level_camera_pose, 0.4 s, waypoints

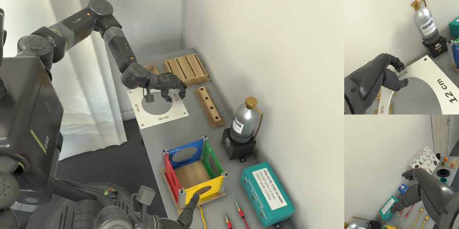R 91 659 209, 64 48 60, 69 -1 -73, 96, tips 15 -12 123, 21 106 124, 4 106 125, -13 107 122, -28 104 102. L 13 920 762, 24 97 8, -91 26 -33, 26, tips 15 -25 124, 24 -67 125, 6 -67 125, -11 -42 56, -22 -42 51. Base. Camera 1130, 0 80 59, 100 0 0
R523665302564548560569499427096t500500500i500500500m500500500r500500500l500500500 L503730441524597508409526467026t500500500i500500500m500500500r500500500l500500500 B500500500

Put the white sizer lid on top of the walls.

L517729405524597509410526466012t501486497i498507498m500508497l501500500
